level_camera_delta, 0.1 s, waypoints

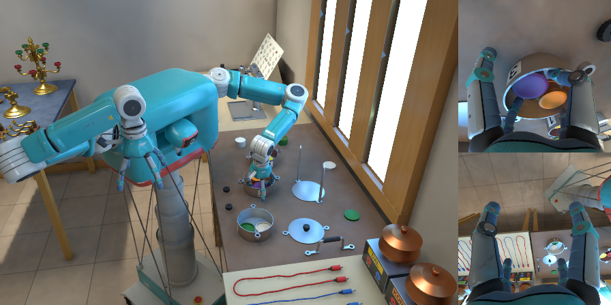R -249 599 837, 0 100 0, 67 0 74, 126, tips 0 -73 123, 72 0 123, 0 72 123, -72 0 123. L 97 940 1225, -2 98 22, -99 1 -12, 59, tips 0 36 123, 77 0 121, 0 -37 123, -77 0 121. Base. Camera 1761, -1 54 84, 100 3 0

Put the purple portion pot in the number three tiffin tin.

R500500500500500500500 L500485500500500500501t500499500i500500500m500499500r500500500 B501500501
